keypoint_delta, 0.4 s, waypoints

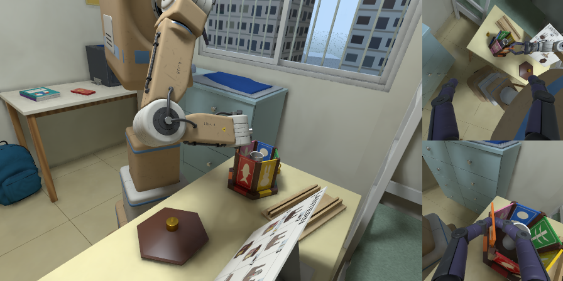R 135 405 813, 18 52 84, 98 -5 -18, 0, tips 0 -7 145, 0 7 146. L -22 76 1095, 34 87 -36, -13 -33 -93, 126, tips 0 75 146, 0 -74 147. Base. Camera 597, 3 45 89, 100 -7 0

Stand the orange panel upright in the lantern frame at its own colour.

R500547500501502499501502499t500523487i500465475 L500500500500500500500500500 B500500500
